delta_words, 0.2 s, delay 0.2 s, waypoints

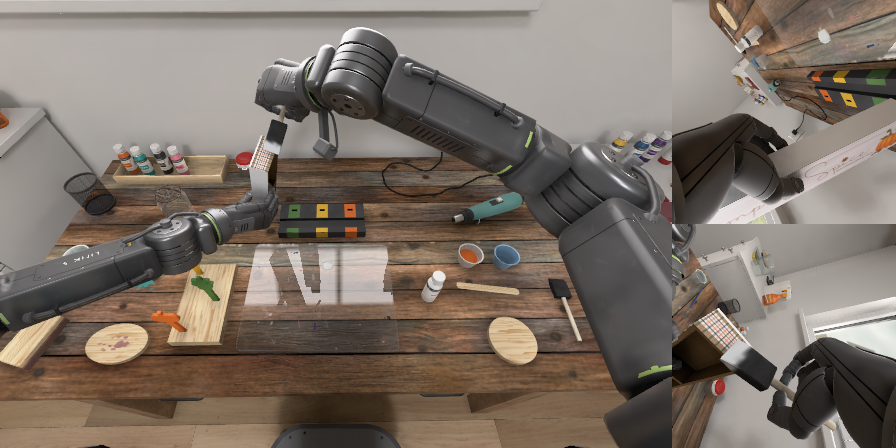R -87 272 446, -10 78 62, -93 -30 22, 0, tips 15 28 91, 17 45 91, 5 38 52, -8 36 47, -18 35 43. L -148 444 423, 7 11 99, -95 -29 10, 16, tips 13 -21 105, 18 -57 105, 4 -42 103, -10 -45 102, -24 -47 92. Base. Head 0 52. Camera 1439, 0 79 62, 100 0 0

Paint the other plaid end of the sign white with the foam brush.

R right 10 up 23 away 22 tipaway 0 close 1t500505498i500495497r500500500l501499501 L up 1 tipaway 0 close 14t500487497i499510497m500500500r500500500l502501500 B500500500
